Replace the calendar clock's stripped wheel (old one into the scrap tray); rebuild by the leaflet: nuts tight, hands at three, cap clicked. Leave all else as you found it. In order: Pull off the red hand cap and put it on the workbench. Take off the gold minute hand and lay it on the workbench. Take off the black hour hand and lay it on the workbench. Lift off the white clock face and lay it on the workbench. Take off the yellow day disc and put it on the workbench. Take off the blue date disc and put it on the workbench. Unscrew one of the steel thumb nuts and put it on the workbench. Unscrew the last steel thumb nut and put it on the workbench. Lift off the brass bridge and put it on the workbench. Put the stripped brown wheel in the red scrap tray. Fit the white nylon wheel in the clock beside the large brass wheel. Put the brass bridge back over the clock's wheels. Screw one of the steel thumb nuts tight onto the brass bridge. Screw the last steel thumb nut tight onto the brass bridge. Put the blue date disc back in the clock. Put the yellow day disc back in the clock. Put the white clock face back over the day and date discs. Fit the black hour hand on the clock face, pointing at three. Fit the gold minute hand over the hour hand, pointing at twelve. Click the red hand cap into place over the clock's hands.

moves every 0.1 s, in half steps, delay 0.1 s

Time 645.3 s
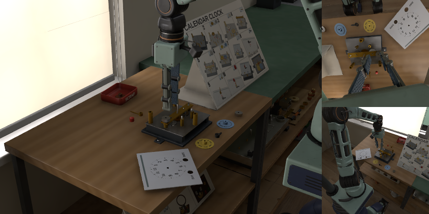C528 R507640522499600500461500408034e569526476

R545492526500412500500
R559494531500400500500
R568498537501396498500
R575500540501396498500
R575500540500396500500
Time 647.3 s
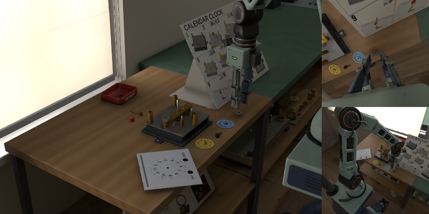C528 R562657551500600500571500570034e587522496

hold
hold
hold
hold
R500510500
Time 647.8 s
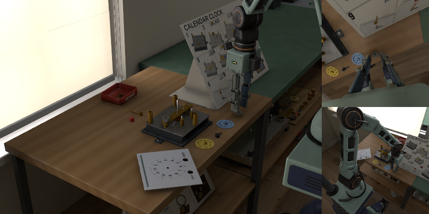C528 R562659551500600500571500570034e585523497

R500520500
R498526500
R499524502500500500466
R500514500
hold
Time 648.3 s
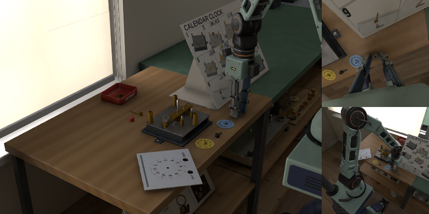C528 R562664551501600500571500570029e582525500

hold
hold
hold
hold
hold
R500490500
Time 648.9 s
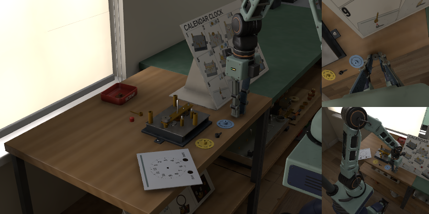C528 R562664551500600500571500570022e582525500

R500476500
R498452500
R494432499
R483434498498496500500
R474446496498486500500
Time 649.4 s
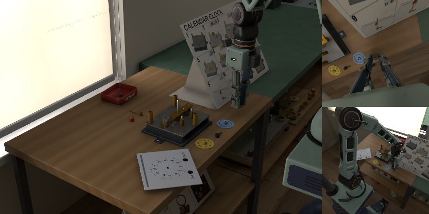C528 R561654551500600500571500570022e588522495

R474466496500458498500
R476478495500426500500
R475488498500408500500
R470490497500400500500
R468492495500398500500
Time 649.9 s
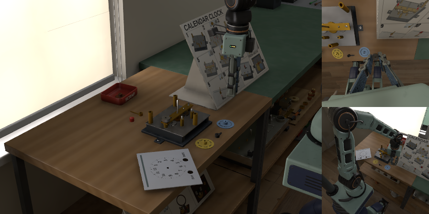C528 R554645550500600500528500596022e592520492

R466494494500398500500
R462496495500398500500
R457500494500398500500
R455500494500396500500
R459500493500396500500e481506507
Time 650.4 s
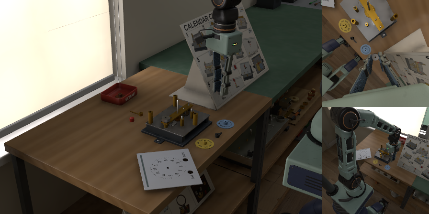C528 R544644548500600500437500577022e589521494

R459500493500396502500
R459500493502396501500
R462500495502398500500
R464500496500398500500
R469500497500400500500
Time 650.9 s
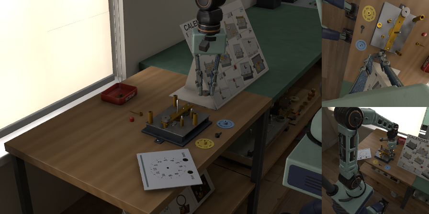C528 R533644546500600500401500490022e585523496

R474502496500404500500
R481502496500426500500e515506536
R489502498500452500500e533506554
R494500501500466500500e541510558
R491500498500468500500e539514559
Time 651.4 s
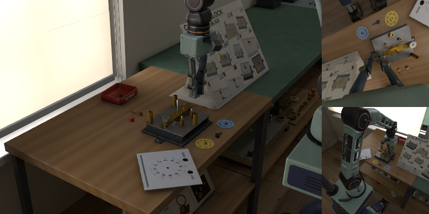C528 R527644546501600500435500424022e587524505

R487502497500470500500e533518560
R479508497499480502500e517522554
R470514495e498524544
R476516495e493518530
R491512498e498510519
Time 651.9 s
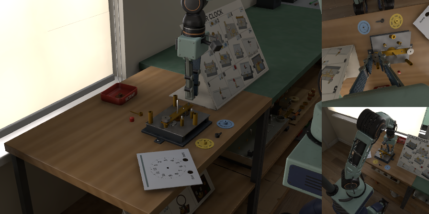C528 R522646545500600500452499412022e593530519

Re502504508
hold
hold
R500506500
R500512500500498498500
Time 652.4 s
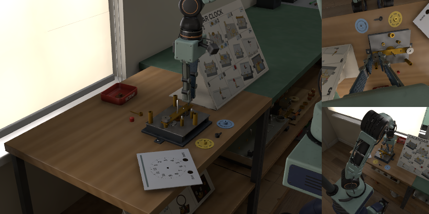C528 R521648545499600500452499412022e593531522

R500516500
R500514500
hold
R500502500
hold
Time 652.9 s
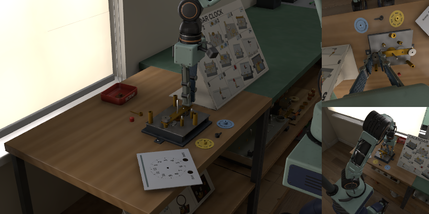C528 R521651545500600499453500412022e592532524

hold
R500500500502536500500
R500500500502572501500
R500500500502594501500
R500500500502606501500
R500500500500612502500
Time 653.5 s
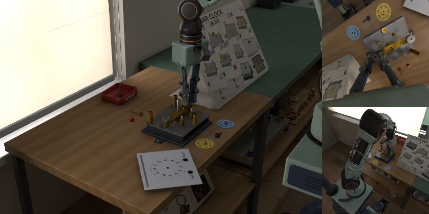C528 R521651545500600500419500442022e589530520

R500500500500616502500
R502500500500614500500
R502500500500614502500
R502500500500614502500
R502500500500616502500
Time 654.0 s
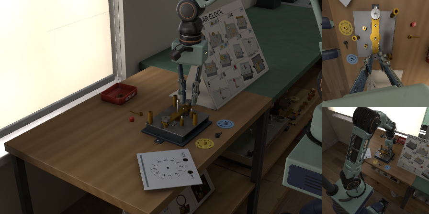C528 R521651545500600500410500545022e585528513

R502500500500616502500
R502500500500616502500
R502500500500614502500
R502500500500614500500
R502500500500614500500
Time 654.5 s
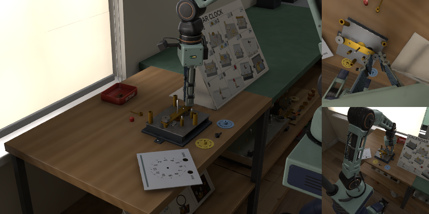C528 R521651545500600500499500600022e581527507

R501500498500616502500
R501500498500616502500
R501500498500614500500
R501500498500614500500
R501500498499614502500
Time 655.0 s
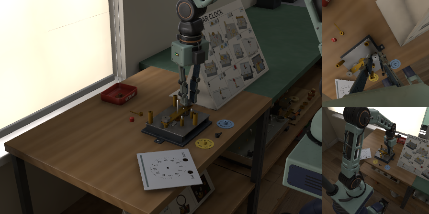C528 R521651545500600501589499547022e577527502

R501500498499614502500
R501500498500616502500
R500500498500614502500
R500500498500614502500
R500500498500616502500
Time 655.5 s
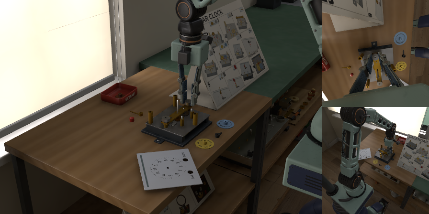C528 R521651545501600500582500443022e573527498

R500500498500614502500
R500500498500616502500
R500500498500614502500
R500500498500614502500
R500500498500610502500
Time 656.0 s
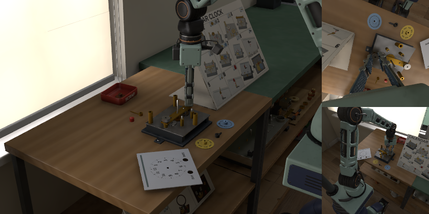C528 R521651545500600500486500401022e569528493

R500500498500590500500
R500500498500566500512e475512471
R500500498500536500500
hold
hold
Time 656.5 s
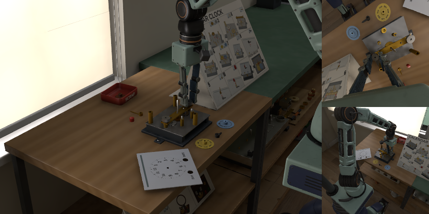C528 R521651544500600500424500436030e564530486

hold
hold
R500500500500466500500e492504492
R500500500500428500500
R500500500500404500500
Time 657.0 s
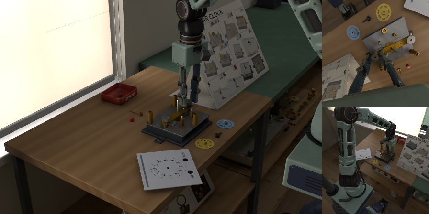C528 R521651545500600500430500428034e563531486

R502500501500390500500
R500500500500386500500
R498500500500384500500
R499498502500382500500
R500498500500384500500
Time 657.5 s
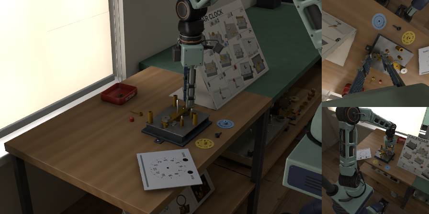C528 R521651545500600500524500403034e568529491

R500500500500384500500
R500500500500384500500
R500500500500384500500
R500500500500384500500
R500500500501384498500
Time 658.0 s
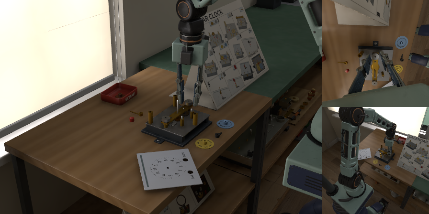C528 R521651545500600500598500478034e572528496

R500500500501384498500
R500500500500384500500
R500498502500384500500
R500498500500384498500
R500500500500382498500
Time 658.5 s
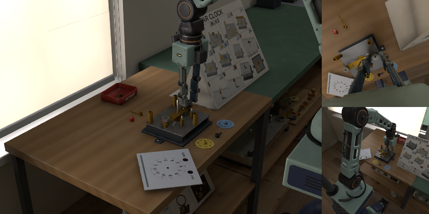C528 R521651545500600500564500577034e576527501

R500502500500384498500
R500500500500386500500
R500500500500384500500
R502500500500384498500
R500500500500384498500
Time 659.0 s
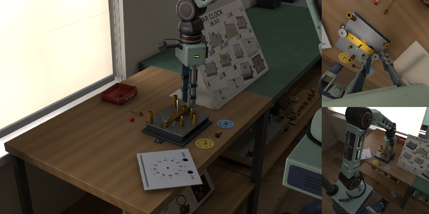C528 R521651545500600500459500591034e580527506

R498500500500384500500
R500500500500384500500
R502500500500384500500
R500500500500384498500
R500500500500384498500
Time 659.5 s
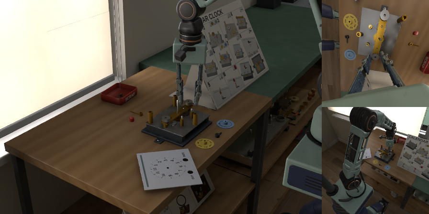C528 R521651545500600500400500504034e583528511

R500500500500384500500
R500500500500390500500e521506528
R500500500500408500500e522510534
R500502502500434500466e525514537
R500502500500466500500
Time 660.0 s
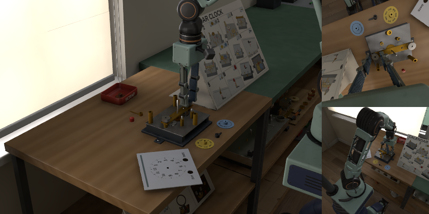C528 R521650545500600500445500416034e588530518

R500500500
hold
hold
hold
R500498500500500500500
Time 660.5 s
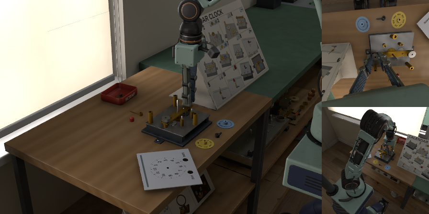C528 R521651545500600500458500409024e590531521

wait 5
R500496500
hold
hold
R500496500500534500500e506502509
R500496500500572500500
R500496500500596502500
R500496500500608502500
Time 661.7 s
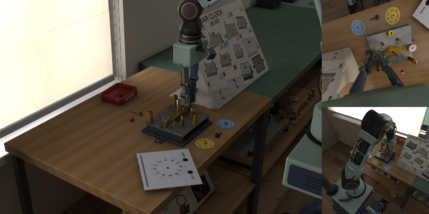C528 R521651545500600500436500423024e590531521

R500496500500614502500
R500496500500616502500
R500496500500618502500
R500496500500616502500
R500496500500616502500
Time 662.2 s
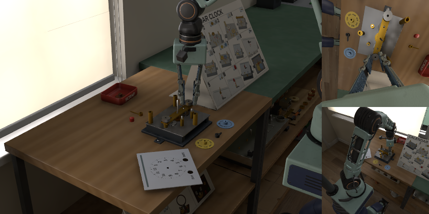C528 R521651545500600500402500519024e585529514

R500496500500616502500
R500496500500614502500
R500496500500616502500
R502496500502616501500
R502496500502616501500
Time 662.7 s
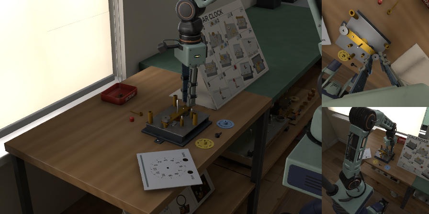C528 R521651545500600499473501596024e581528509

R501496498500616502500
R500496498500616500500
R500496498500616500500
R501496498500616500500
R501496498500616500500
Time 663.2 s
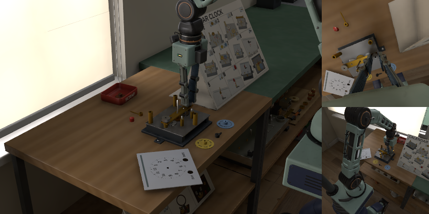C528 R521651545500600500575500567024e578527503

R501496498500616502500
R500496498500616502500
R500496498500616502500
R500496498499616502500
R500496498499618502500
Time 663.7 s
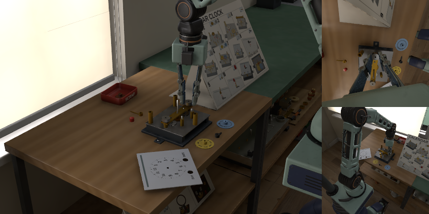C528 R521651545501600500593500464024e574527498

R500496498500616502500
R500496498500614502500
R500496498500616502500
R500496498500616500500
R500496498500616500500
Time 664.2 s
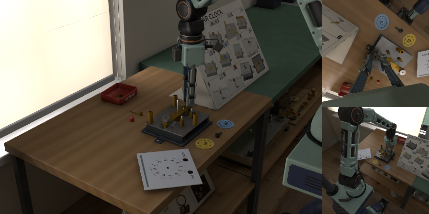C528 R521651545500600500509500400024e570528494

R500496498500612500500
R500496498500592500500e481506474
R500496498500566500510e474510467
R500496498500534500500
hold
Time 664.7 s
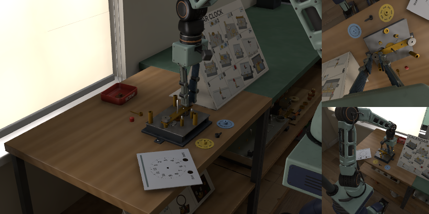C528 R521651545500600500427500432025e564530487

R502500501500502500500
hold
hold
hold
R500502500
R502504500
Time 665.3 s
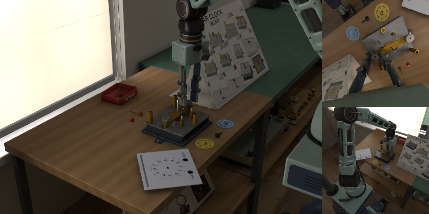C528 R521650545500600500423500436034e564530486

hold
hold
hold
R500500500500466500500e492504492
R500500500500428500500
R498500499500404498500
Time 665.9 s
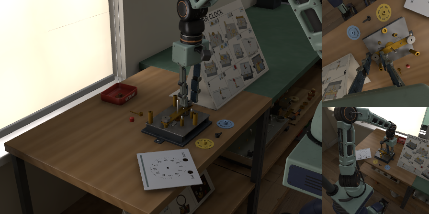C528 R521651545500600500430500428034e563530486

R500500502500392500500
R500500500500386500500
R500500500502386500500
R498498500500386500500
R500498500500384500500
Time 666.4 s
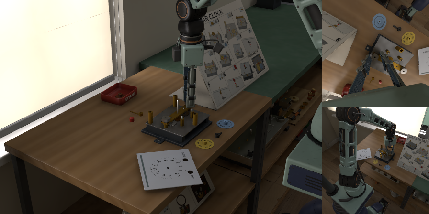C528 R521651545500600500524500403034e567529491

R500500500500384500500
R500500500500386500500
R500500502500386500500
R500500500500384498500
R500500500500382498500
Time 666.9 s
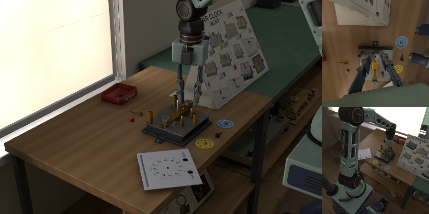C528 R521651545500600500597500477034e572527496

R500500500500384500500
R500500500500384500500
R500500500500384500500
R500500500500384498500
R502500500500384498500
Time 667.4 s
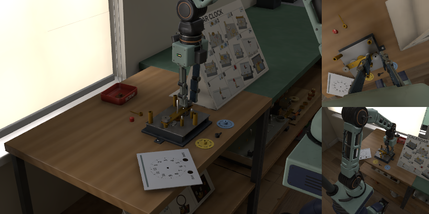C528 R521651545500600500563500577034e576527501

R500500500500382500500
R500500502500384500500
R500500500500384500500
R500500500500386498500
R500500500501384498500
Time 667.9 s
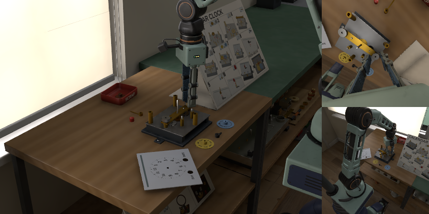C528 R521651545500600500459500591034e580527506

R500500500500384500500
R500500500500384500500
R500500502500382500500
R500502500500386498500
R500500500500386498500
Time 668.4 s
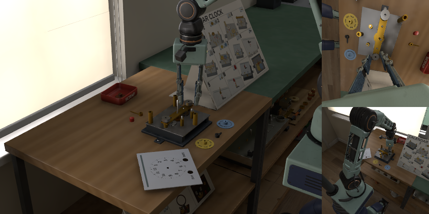C528 R521651545500600500400500504034e583528511

R500500500500384500500e521506528
R500500500500386500500
R500502500500408500500e521510530
R500502500500436500466e523514536
R500500502500466500500
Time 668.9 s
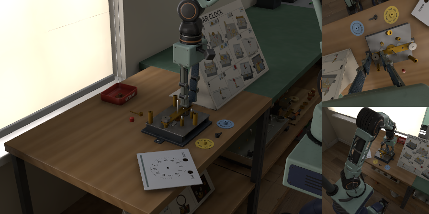C528 R521651545500600500445500416034e588530518

hold
hold
hold
R500500500500500500500
hold
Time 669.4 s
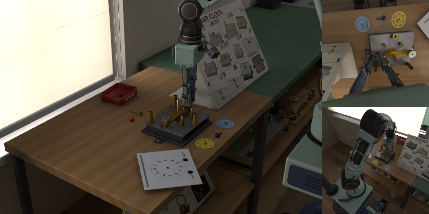C528 R521651545500600500458500409023e590531521

hold
hold
hold
R500500500500534500500e506504509
R500500500500570500500
